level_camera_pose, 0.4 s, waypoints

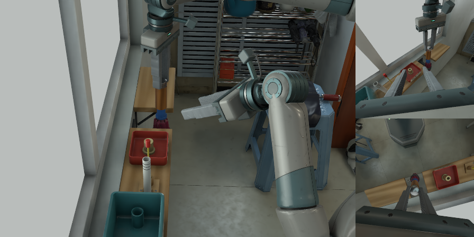R -36 700 1082, 0 100 1, -46 0 -89, 30. L 55 644 879, -64 57 52, 64 0 77, 56. Camera 831, 1 61 79, 100 -2 0
R491675520500600501454500411030 L514661470436557552564500577056

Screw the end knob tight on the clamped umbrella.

R491675520500600500402500480000 L514661470437557552564500577056
